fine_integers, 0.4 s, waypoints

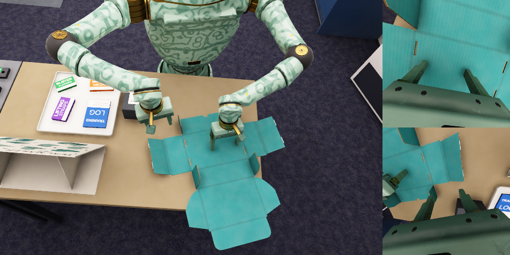R 522 -207 918, -1 14 -99, 5 -99 -14, 60. L 582 35 777, 26 1 -96, 3 -100 0, 90. Base. Camera 970 -241 1745, -44 15 -88, 20 98 6
52188,-20698,91753,-30043,-695,145,6013,58153,3539,77714,-31086,-478,-4182,9018,0,0,0

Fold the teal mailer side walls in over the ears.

42901,-14419,91112,-31065,-747,1188,0,56687,3491,77259,-31079,-482,-4084,9031,0,0,0
